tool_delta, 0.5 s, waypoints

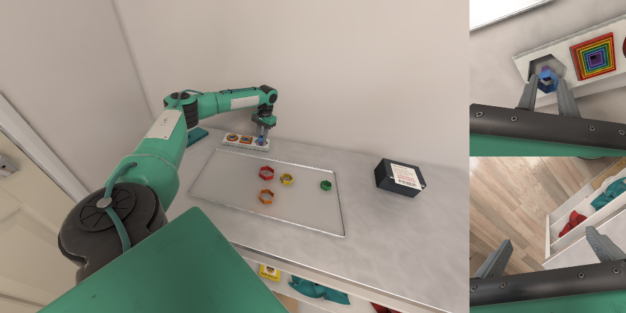R 576 286 -162, 0 100 0, -67 0 74, 110. L 134 492 723, 0 100 0, -70 0 71, 28. Base. Head 48 41. Camera 551, 0 65 76, 100 0 0

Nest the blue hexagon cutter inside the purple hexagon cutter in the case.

R500500500 L499498501500500499496 B500500500 E500500
